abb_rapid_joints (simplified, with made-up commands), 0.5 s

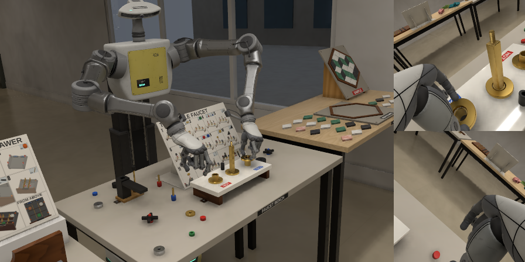R joints 66 51 -71 80 61 -48 37, 811 -264 172, -1 0 -100, 97 25 0, 38, tips 13 14 127, 16 88 129, 6 47 80, -11 43 71. L joints 90 42 -127 92 14 -18 131, 708 86 97, -5 -24 -97, -98 21 0, 28, tips 15 -20 124, 16 -80 124, 7 -49 68, -11 -46 60. Torso joints 807. Base. Camera 1820 -1029 717, -76 58 -30, 62 78 -6
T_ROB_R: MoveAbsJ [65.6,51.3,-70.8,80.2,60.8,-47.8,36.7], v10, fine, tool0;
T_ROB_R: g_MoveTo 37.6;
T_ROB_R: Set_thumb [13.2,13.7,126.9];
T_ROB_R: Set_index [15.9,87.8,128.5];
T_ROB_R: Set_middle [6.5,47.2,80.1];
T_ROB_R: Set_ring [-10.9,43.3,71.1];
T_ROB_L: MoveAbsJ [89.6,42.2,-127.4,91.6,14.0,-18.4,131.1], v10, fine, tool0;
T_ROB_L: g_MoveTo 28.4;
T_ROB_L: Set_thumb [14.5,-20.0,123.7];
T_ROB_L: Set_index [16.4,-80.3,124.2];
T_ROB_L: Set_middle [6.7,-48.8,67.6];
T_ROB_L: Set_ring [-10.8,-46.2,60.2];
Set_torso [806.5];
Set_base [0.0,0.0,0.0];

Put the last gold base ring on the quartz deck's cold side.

T_ROB_R: Set_thumb [13.1,13.4,127.3];
T_ROB_R: Set_index [16.1,88.3,128.1];
T_ROB_R: Set_middle [6.5,47.2,79.7];
T_ROB_R: Set_ring [-10.9,43.2,71.2];
T_ROB_L: MoveAbsJ [88.5,41.9,-126.9,90.8,13.6,-18.5,130.9], v20, fine, tool0;
T_ROB_L: g_MoveTo 13.5;
T_ROB_L: Set_thumb [21.6,-50.3,113.7];
T_ROB_L: Set_index [21.4,-52.1,111.2];
T_ROB_L: Set_middle [6.7,-48.6,68.2];
T_ROB_L: Set_ring [-10.7,-45.4,60.7];
